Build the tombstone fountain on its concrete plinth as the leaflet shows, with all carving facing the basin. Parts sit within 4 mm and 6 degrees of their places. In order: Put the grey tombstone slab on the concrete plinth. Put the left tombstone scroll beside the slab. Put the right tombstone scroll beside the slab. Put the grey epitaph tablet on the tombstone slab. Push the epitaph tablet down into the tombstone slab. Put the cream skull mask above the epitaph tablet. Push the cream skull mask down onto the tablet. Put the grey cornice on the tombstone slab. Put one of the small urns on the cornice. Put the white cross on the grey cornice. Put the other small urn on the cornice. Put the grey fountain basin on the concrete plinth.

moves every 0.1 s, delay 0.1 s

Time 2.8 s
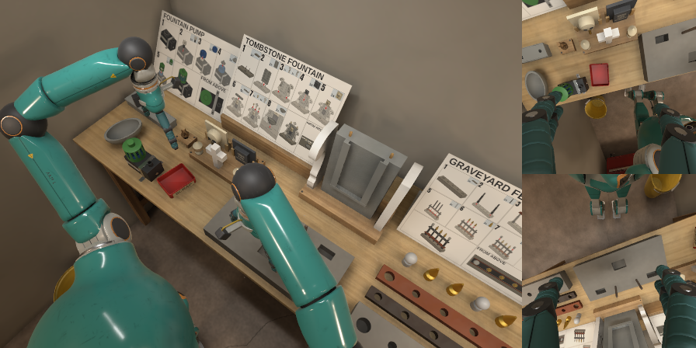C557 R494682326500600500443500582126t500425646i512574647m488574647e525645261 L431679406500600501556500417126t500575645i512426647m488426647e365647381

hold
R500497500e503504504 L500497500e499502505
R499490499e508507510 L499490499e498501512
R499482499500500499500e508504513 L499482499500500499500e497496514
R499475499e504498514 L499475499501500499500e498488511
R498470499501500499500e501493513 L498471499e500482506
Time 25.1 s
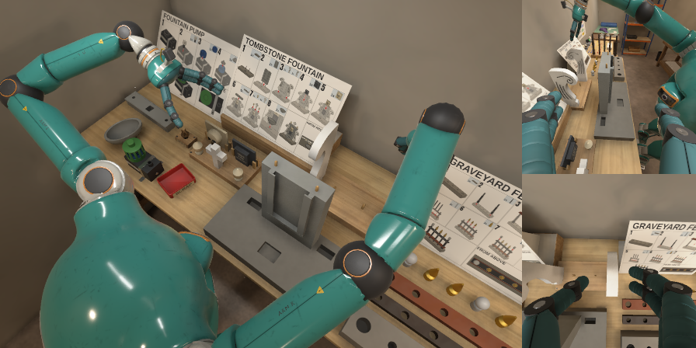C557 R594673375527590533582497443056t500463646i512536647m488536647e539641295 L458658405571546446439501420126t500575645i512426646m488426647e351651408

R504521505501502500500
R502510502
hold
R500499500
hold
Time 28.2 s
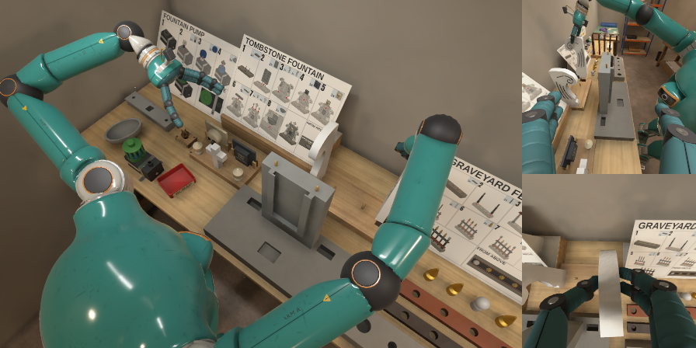C557 R592674376524589539585500448020t500482645i512519646m488519646e542642291 L459658406571546446439501420126t500575645i512426646m488426647e351651408

R465482495500481500500e504490479
R463485496500481500500e503491481
R462487498500481500500
R461488499500481500500
R461490502500481501500 L500499500
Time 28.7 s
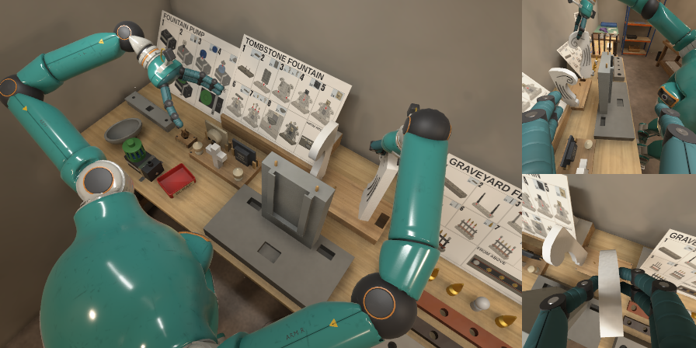C557 R572665374510589545598499481020t500482645i512519646m488519646e544636280 L459658406571546446439501420126t500575645i512426646m488426647e351651408

R462492504500481501500
R461493507500480500500
R461493508500481500500
R462494510499481500500e494498511
R462495512500481500500e493496516
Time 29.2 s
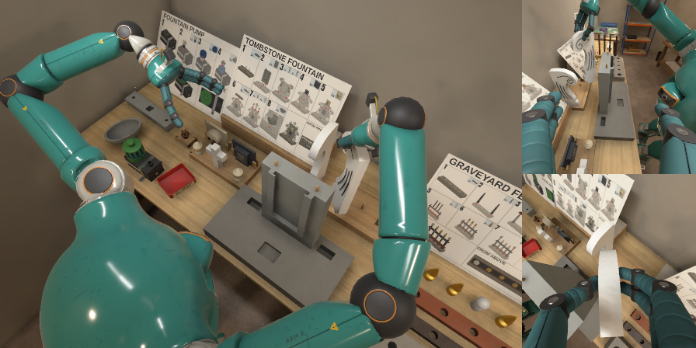C557 R551661377493589546599499516020t500482645i512519646m488519646e543635280 L459658406571546446439501420126t500575645i512426646m488426647e351651408

R463495514500481501500e492499518
R463497516500481501500e491501522
R464495518500481500500
R464496519500481500500
R464498520500481500500
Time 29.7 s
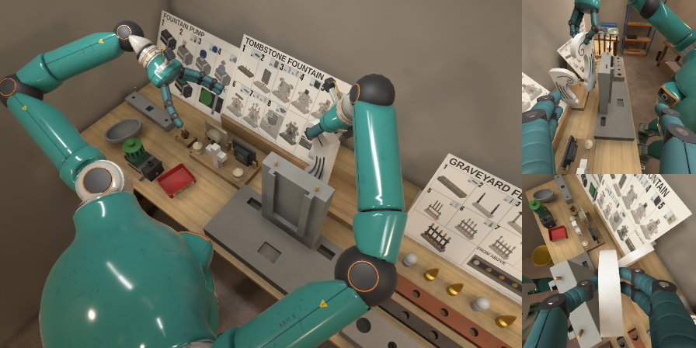C557 R531659385478589540587500549020t500482645i512519646m488519646e538634291 L459658406571546446439501420126t500575645i512426646m488426647e351651408

R465498521500481500500
R465499521500481500500
R463500522500482500500
R459502524501486500500
R454505523501491499500e472498525
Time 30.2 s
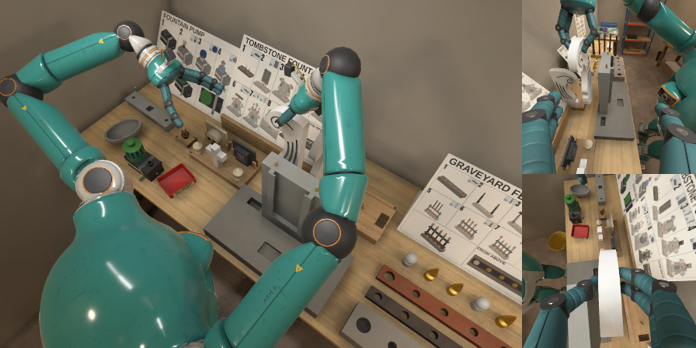C557 R511658397465589530565500576020t500482645i512519646m488519646e526636309 L459658406571546446439501420126t500575645i512426646m488426647e351651408

R452512514500496499500
R453518503
R462526489
R474530479
R488530477e526507480
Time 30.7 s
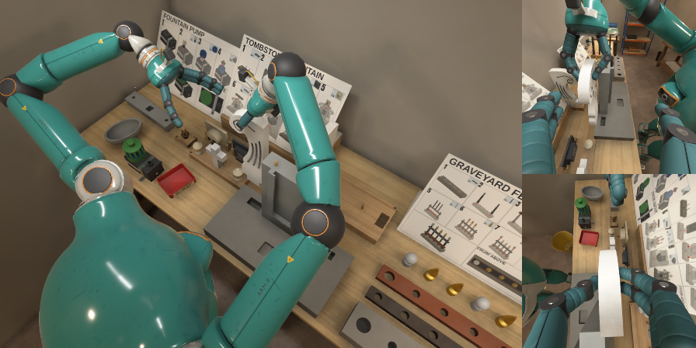C557 R488668399465589528561499580020t500482645i512519646m488519646e522637313 L458658406571546446439501420126t500575645i512426646m488426647e351651408

R498527481
R504522488
R506516494
R505508498
hold
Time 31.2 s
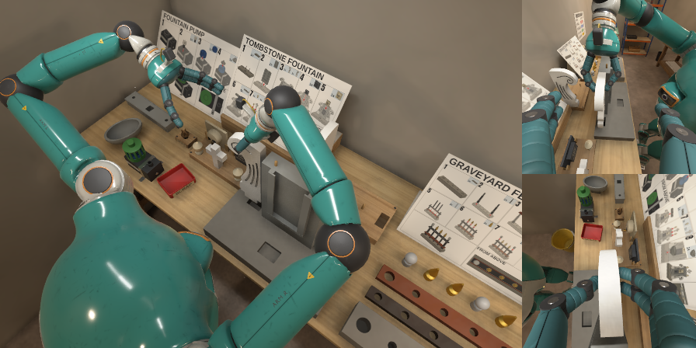C557 R487680392464589529561499579020t500482645i512519646m488519646e533642305 L459658406571546446439501420126t500575645i512426646m488426647e351651408

R500500499
hold
hold
R501501499
R502502497
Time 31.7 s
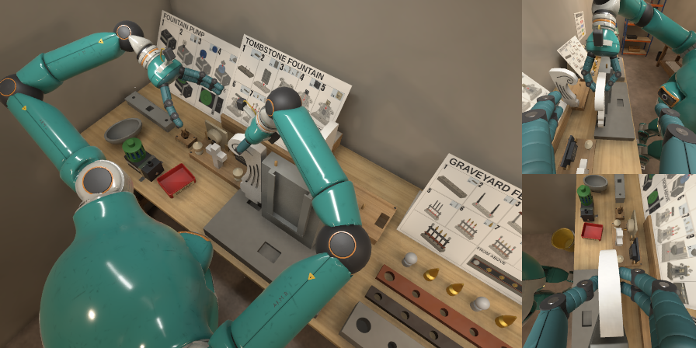C557 R488680392464589528561499579020t500482645i512519646m488519646e533642305 L459658406571546446439501420126t500575645i512426646m488426647e351651408

R502502495
R502502495
R502501496499500500500
R502502496
R501503497
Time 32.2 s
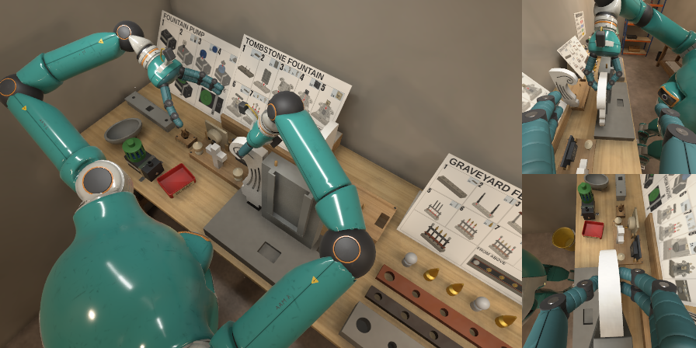C557 R489681389464589528561500579020t500482645i512519646m488519646e535643303 L459658406571546446439501420126t500575645i512426646m488426647e351651408

R500505499
R500506500
R500506500
R500506500
R500506500
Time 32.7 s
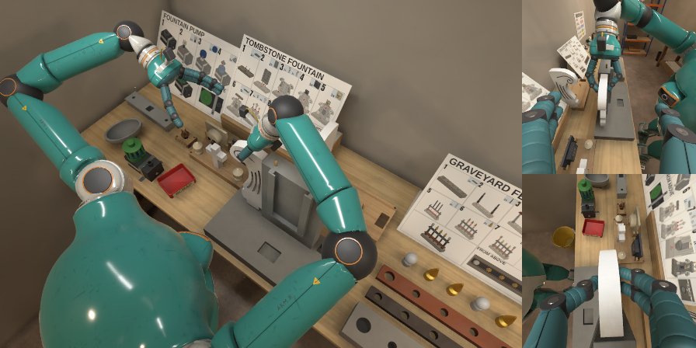C557 R489684389464589527561500580020t500482645i512519646m488519646e536644303 L459658406571546446439501420126t500575645i512426646m488426647e351651408

R500505500
R500505500
R500506500
R500506500
R500505500
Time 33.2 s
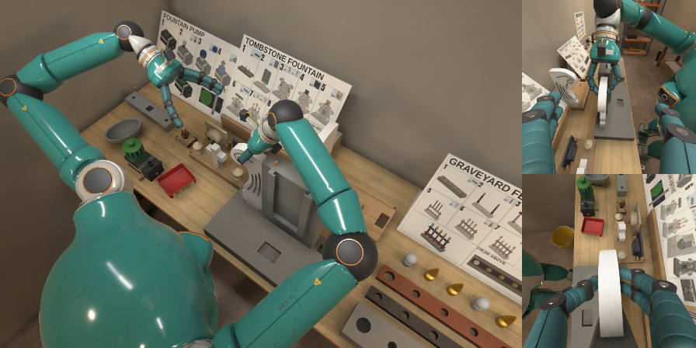C557 R489687389464589528561500579020t500482645i512519646m488519646e536645303 L459658406571546446439501420126t500575645i512426646m488426647e351651408

R500505500
R500506500
R500506501
R500506501
R500505500e500498499
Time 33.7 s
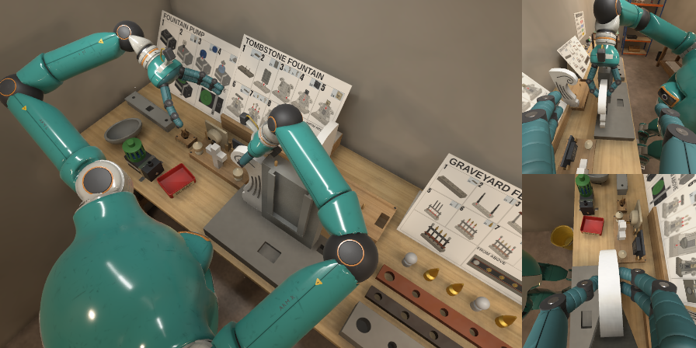C557 R489690389464589528561500579020t500482645i512519646m488519646e537647303 L459658406571546446439501420126t500575645i512426646m488426647e351651408

Re500498498
hold
hold
hold
Rt500506498i500495499m500495499
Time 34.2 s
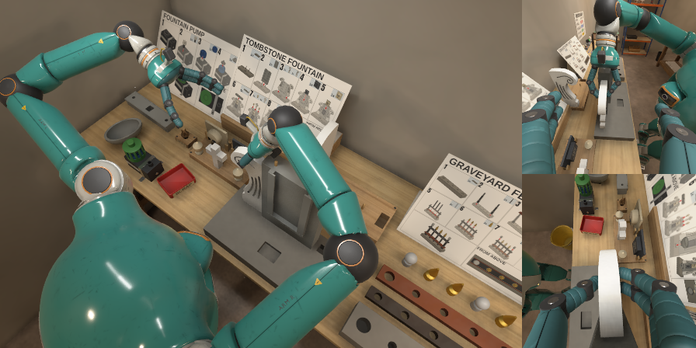C557 R489690389464589528561500579020t500482645i512519646m488519646e537647303 L459658406571546446439501420126t500575645i512426646m488426647e351651408

R500500500t500502500i500498500m500498500
Rt500499500i500501500m500501500
Rt500498500i500502500m500502500
Rt500497500i500503500m500503500
R500499500t500496500i500504500m500504500
R501494499t500488500i500511500m500512500
R502487498t500485500i500514500m500513500
R505477497500501500500
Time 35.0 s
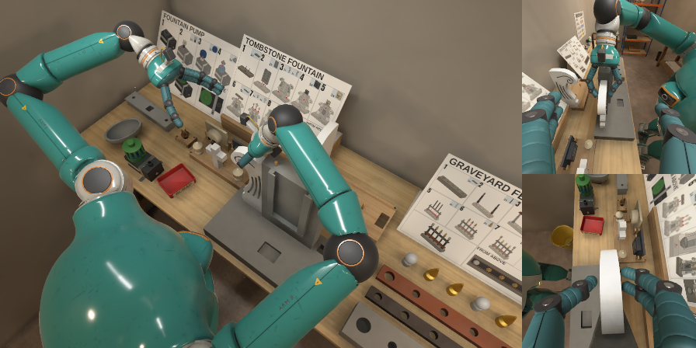C557 R489689388464589528561500580039t500472646i512527647m488528647e537646303 L459658406571546446439501420126t500575645i512426646m488426647e351651408

R507471497500503500500
R511470499498508499500
R514474502496513499500
R516480504495516498500m500501500
R517485505495518498500e490482499
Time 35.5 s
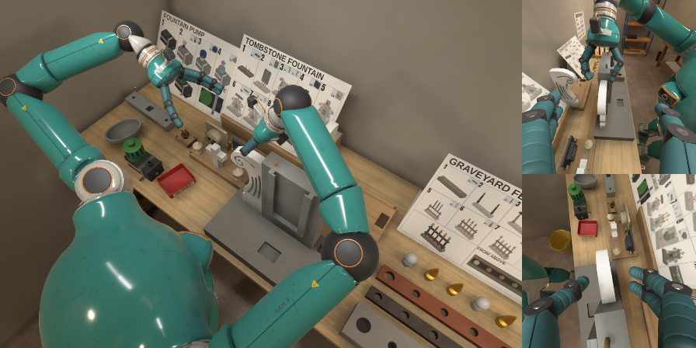C557 R495675388469591529571502570055t500463646i512536647m488535647e535639301 L459658406571546446439501420126t500575645i512426646m488426647e351651408

R518488506496518498500
R520490506497518498500
R520492507498518497500
R520493507498519498500
R520495507498518498500
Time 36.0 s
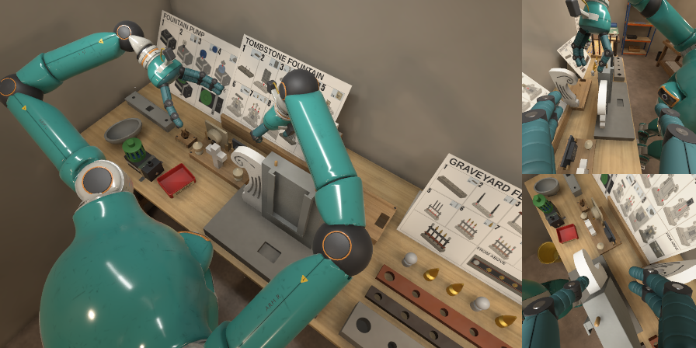C557 R505669391483593531591502542056t500463646i512536647m488536647e530632301 L459658406571546446439501420126t500575645i512426646m488426647e351651408

R521496507499518498500
R521497508499518498500
R521498508500519498500e493494503
R521500508500519498500e493495503
R521500508501518498500e494496502
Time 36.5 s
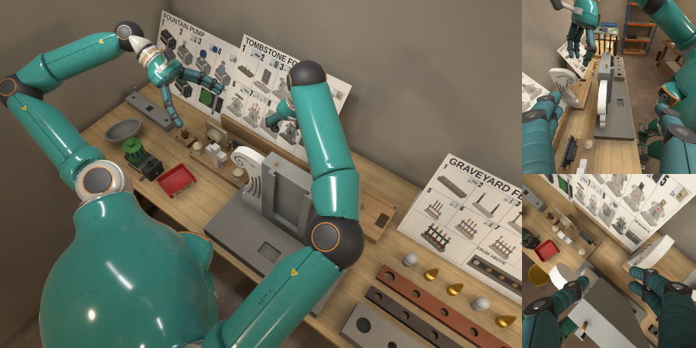C557 R517668395497594533600500509056t500463646i512536647m488536647e526629303 L459658406571546446439501420126t500575645i512426646m488426647e351651408

R521501509502518498500e494497504
R521502509502518499500
R520504509503518499500
R520507509503519499500
R519507510503519498500
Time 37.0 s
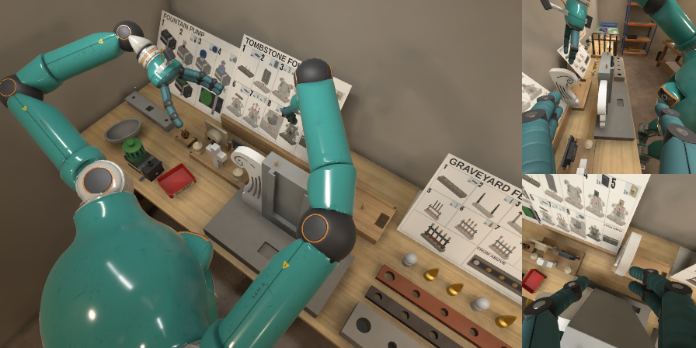C557 R529669400511593535597498475056t500463646i512536647m488536647e524629306 L459658406571546446439501420126t500575645i512426646m488426647e351651408

R518508510504518498500
R517510510505517499500
R517513510505516499500
R514518511504513499500
R512521511503510499500
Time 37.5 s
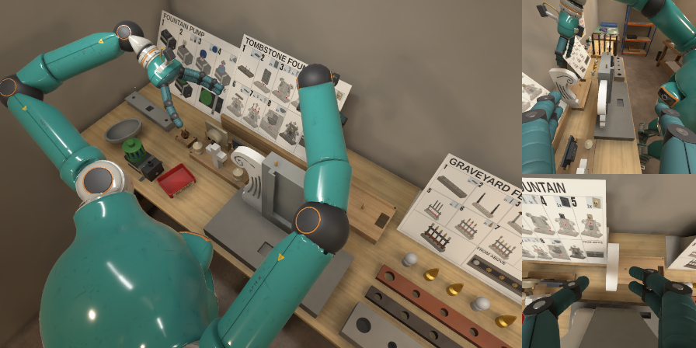C557 R539675405524590536584499446056t500463646i512536647m488536647e522631309 L459658406571546446439501420126t500575645i512426646m488426647e351651408

R507520508e499508507
R504516504501502500500e501505503
R502508501e501501500
hold
hold
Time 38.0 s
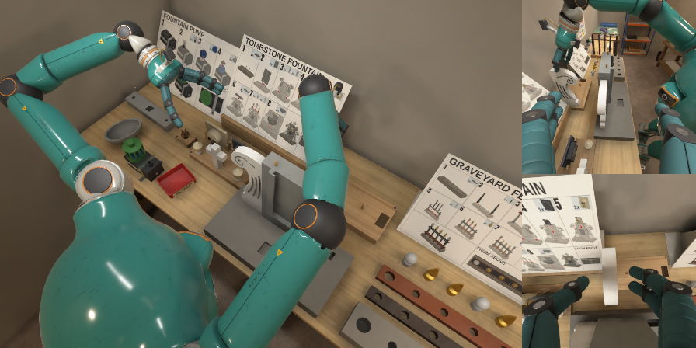C557 R542683408527589536580500440056t500463646i512536647m488536647e522635312 L459658406571546446439501420126t500575645i512426646m488426647e351651408

R499499500
R499501501t500504500i500496500m500496500
R502507503500500499500t500505500i500495500m500495500
R504515505t500505500i500495500m500495500
R504522506t500505500i500495500m500495500
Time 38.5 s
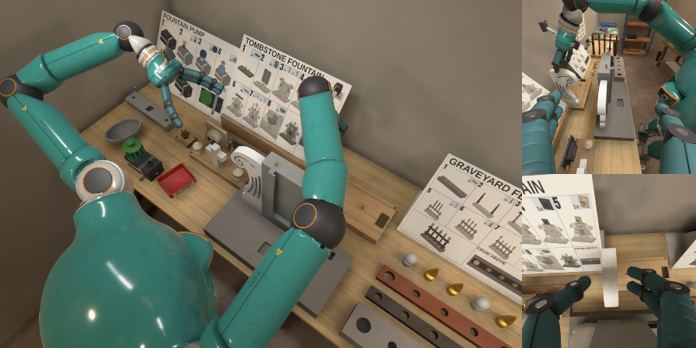C557 R542684409528589536580500440049t500467646i512533647m488532647e522635313 L459658406571546446439501420126t500575645i512426646m488426647e351651408

R504525506t500505500i500494500m500495500
R503521504t500505500i500494500m500495500
R503515503501500499500t500505500i500494500m500494500
R501507501t500505500i500494500m500494500
R500503500500500500500t500505500i500494500m500494500
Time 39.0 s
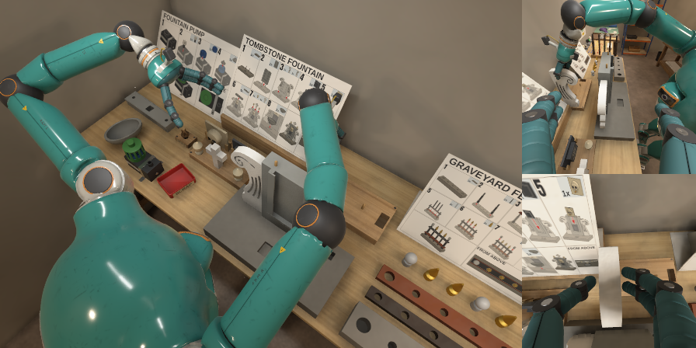C557 R544695411528589537580500440034t500474646i512525647m488525647e523641315 L459658406571546446439501420126t500575645i512426646m488426647e351651408

Rt500505500i500494500m500494500
Rt500505500i500494500m500494500
Rt500505500i500494500m500494500
Rt500501500i500499500m500497500
Rt500504499i500497499m500497499
Rt500508497i500495498m500495498
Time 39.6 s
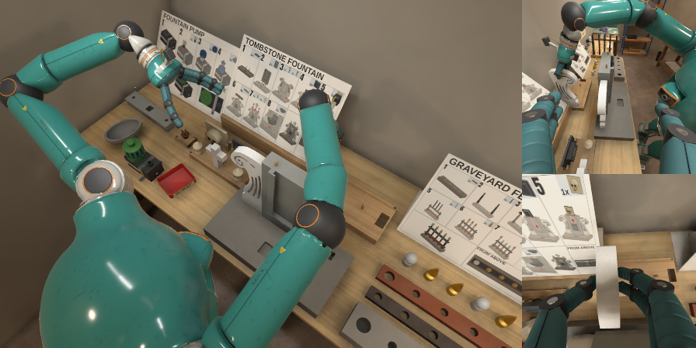C557 R544695411528589537580500440022t500479646i512518647m488518647e524641315 L459658406571546446439501420126t500575645i512426646m488426647e351651408

Rt500510496i500493497m500494497
hold
R500499500t500510497i500492498m500492498
R500493500i500492498m500492498
R500485500
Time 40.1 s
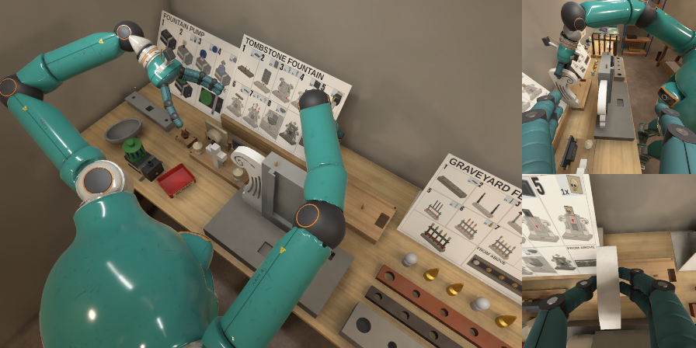C557 R544695411528589537580500440020t500480645i512518647m488518647e524641315 L459658406571546446439501420126t500575645i512426646m488426647e351651408

R500475500
R501468499500499500500
R504462494500494500500e497485493
R510460487500488500500
R513463481500484500500
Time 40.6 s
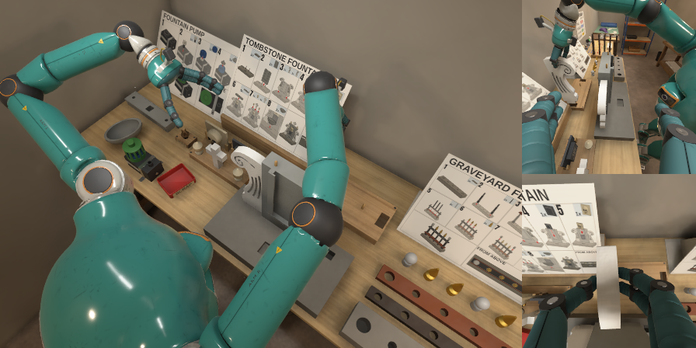C557 R545679410526589538583499445020t500480646i512517647m488518647e521637314 L458658406571546446439501420126t500575645i512426646m488426647e351651408

R514470478500482500500
R514476476500481500500
R514479473500481500500
R513482470500480500500
R513484469500480500500
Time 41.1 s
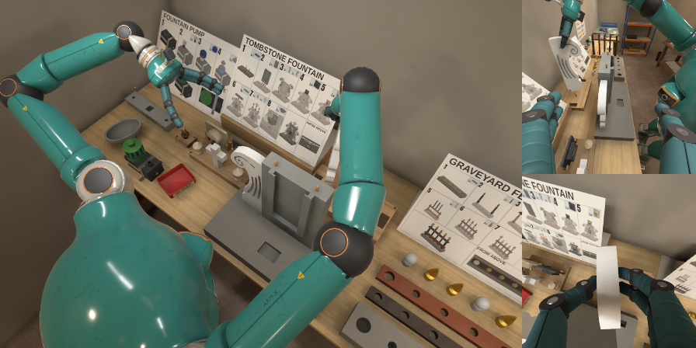C557 R552664397512588545597499476020t500480646i512517647m488518647e530632301 L459658406571546446439501420126t500575645i512426646m488426647e351651408

R513488467499481500500e515499473
R512491466499481501500e514501472
R510493465500481500500e515502472
R509498464499481500500
R508498463499481500500
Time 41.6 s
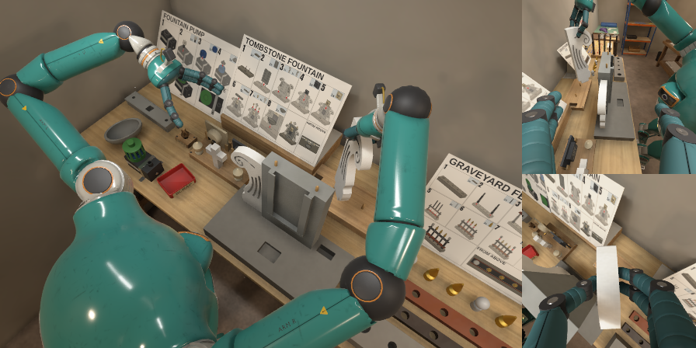C557 R557659379496589546599499511020t500480646i512517647m488518647e539632285 L459658406571546446439500420126t500575645i512426646m488426647e351651408

R507501464499481501500
R505504464500481501500
R503506464500480500500
R501509464499480500500
R499511465499481500500e507507477
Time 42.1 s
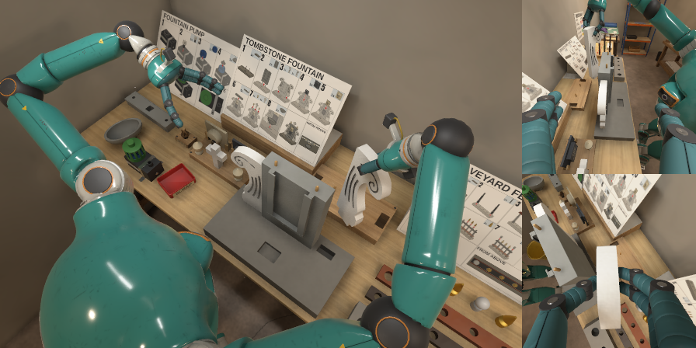C557 R559660359479589541589499546020t500480646i512517647m488518647e546637271 L459658406571546446439501420126t500575645i512426646m488426647e351651408

R497514467499481500500
R494517470499481500500
R490523474499482501500
R487526479500483501500
R486528489500487500500
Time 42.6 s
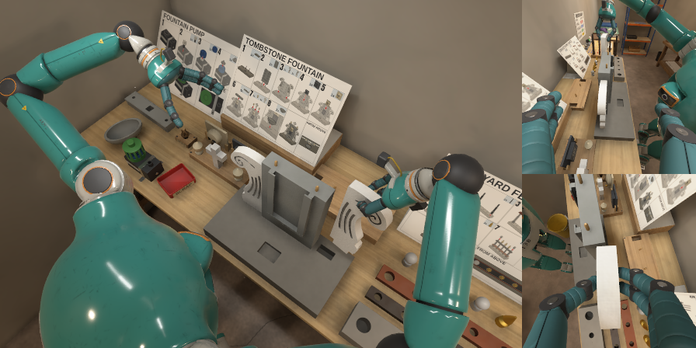C557 R556670343467589531568500573020t500480646i512517647m488518647e550643259 L459658406571546446439501420126t500575645i512426646m488426647e351651408

R486527498499493500500
R488523503499497500500
R492516504e501503499
R496508503
hold
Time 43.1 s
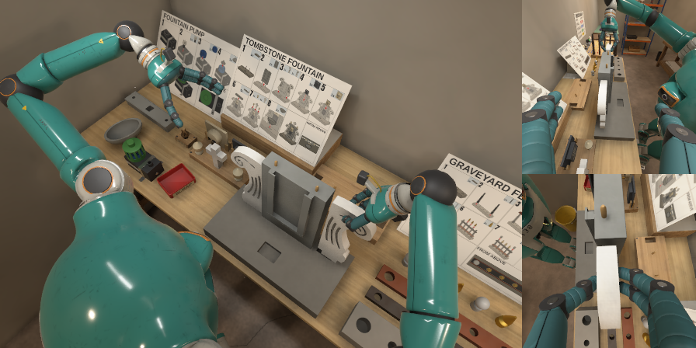C557 R550681342464589527560500580020t500480646i512517647m488518647e551648256 L459658406571546446439501420126t500575645i512426646m488426647e351651408

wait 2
R500500501
R499501503501500501500
R499502504
R498502503
R498502503501501500500
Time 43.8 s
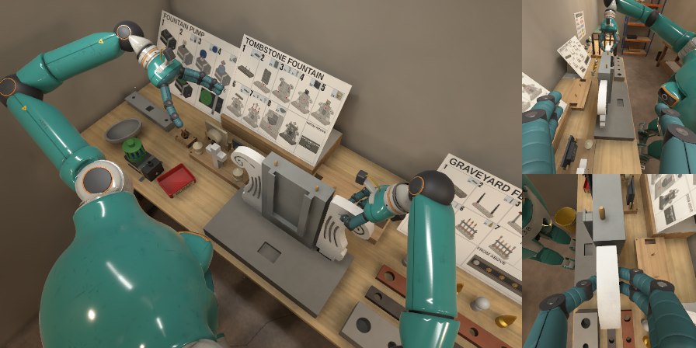C557 R549682343463589528560500580020t500480646i512517647m488518647e552648256 L459658406571546446439501420126t500575645i512426646m488426647e351651408

R498502503
R499502503
R499503502
R500505501
R500505500
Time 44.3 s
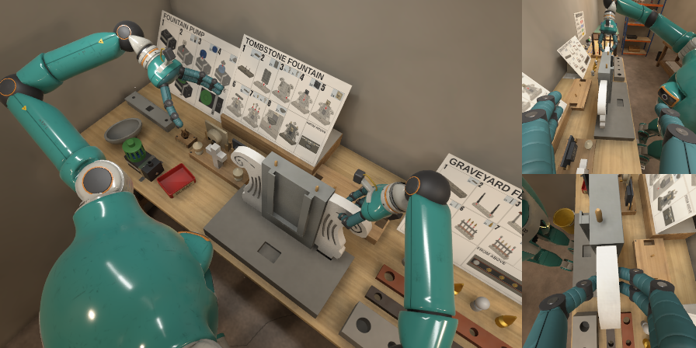C557 R548683344463588529561499579020t500480646i512517647m488518647e552649256 L459658406571546446439501420126t500575645i512426646m488426647e351651408

R500505499
R500505499
R500505500
R500505500
R500506500
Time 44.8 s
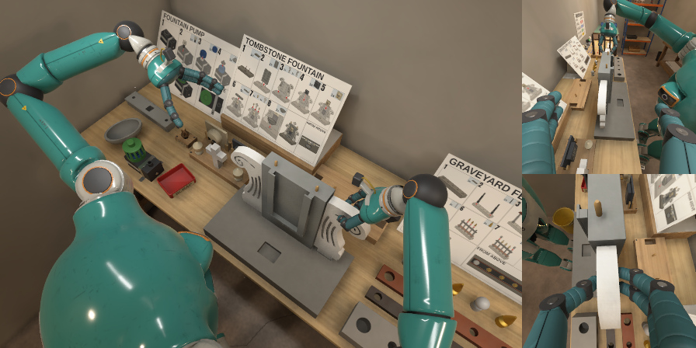C557 R548686344463588529561499579020t500480646i512517647m488518647e552650256 L459658406571546446439501420126t500575645i512426646m488426647e351651408

R500506500
R500505500
R500504500
R500505500
R500505500
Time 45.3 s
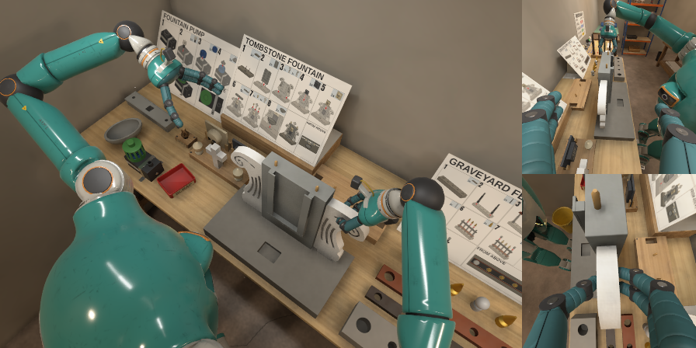C557 R548689344463588529561499579020t500480646i512517647m488518647e552652255 L459658406571546446439501420126t500575645i512426646m488426647e351651408

R500505500
R500505500
R500504500
hold
hold
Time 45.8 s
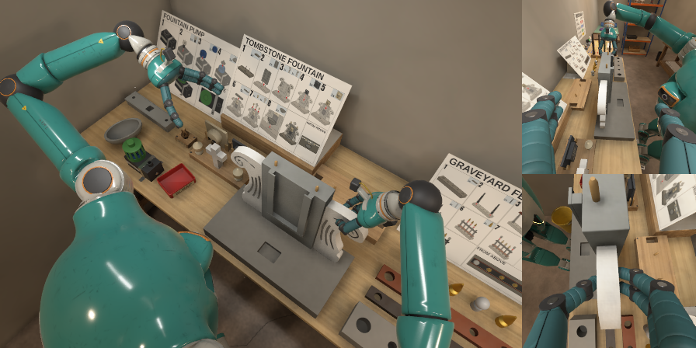C557 R548691344463588529561499579020t500480646i512517647m488518647e553653255 L458658406571546446439501420126t500575645i512426646m488426647e351651408

Rt500505499i500496499m500496499 L502508502t500491500i500509500m500509500
R500501500t500499500i500499500m500499500 L505517505501500501500t500488500i500512500m500512500
Rt500498500i500502500m500502500 L508527508503500504500t500489500i500512500m500511500
Rt500497500i500503500m500503500 L510534511506500508500t500492500i500511500m500511500
Rt500497500i500504500m500504500 L511540515509500511500t500494500i500511500m500511500
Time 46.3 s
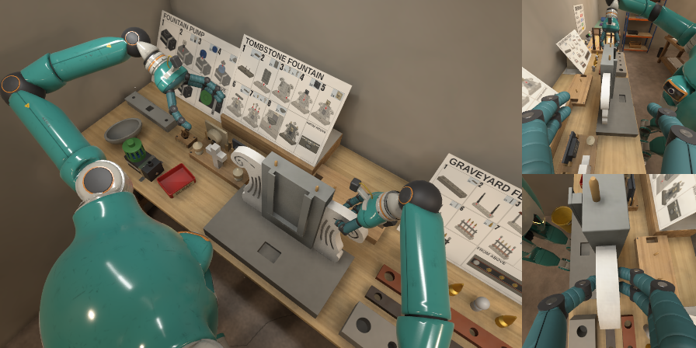C557 R548691344463588529561499579024t500478646i512519647m488519647e553653255 L461667408569550448439501420107t500562646i512439647m488438647e353650410

R501499500t500493500i500508500m500508500 L513543518510500513500t500494500i500511500m500511500
R501494499t500486500i500515500m500515500 L514544519511500514500t500494500i500511500m500511500
R502487498t500479499i500522499m500522499 L515543520511500514500t500493500i500512500m500511500
R504479497t500475499i500526499m500525499 L515543521512500514500t500493500i500512500m500511500
R504472495501500501500t500473499i500527499m500527499e496486499 L515543521512500514500t500492500i500510500m500511500
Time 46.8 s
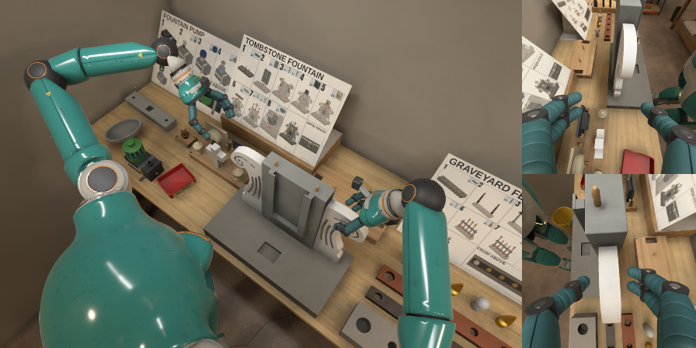C557 R549688344463588529561499579060t500460646i512537647m488537647e552652255 L468690418554574459439501421080t500553646i512456647m488455647e364649419

R495466491503501503500t500473500i500527500m500526500 L516543521511500514500t500491500i500505500m500505500
R484464486505502506500t500480501i500524500m500524500 L516543521510500513500t500491500i500504500m500504500
R472468483507502509500 L515543520508500510500t500491500i500502500
R464474482508502510500t500495500 L514543518505500506500t500501500i500503500m500503500
R457482481509502511500t500495499 L512541514t500498499i500505499m500505499
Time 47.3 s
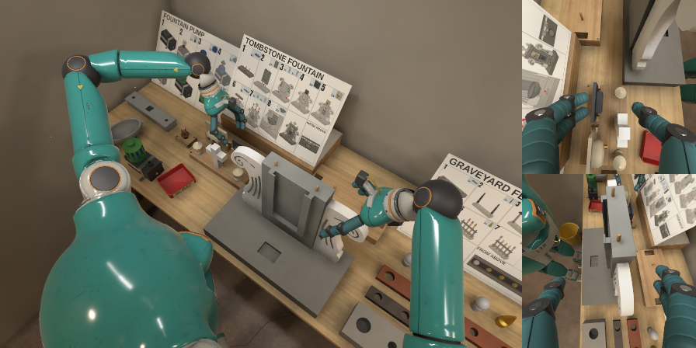C557 R541670338456581538563498577126t500428646i512574647m488573647e550647248 L477714430536589473438501421059t500540646i512464647m488463647e382653429

R454489482509502512500t500498499e492503461 L510536509i500501500m500501500e515508506
R452497485509502512500e490503463 L507527503t500494499i500502499m500502499
R452505487509502512500 L504518499t500497500i500498500m500498500
R454517492509502512500 L501510499501500500500
R459528497508502511500
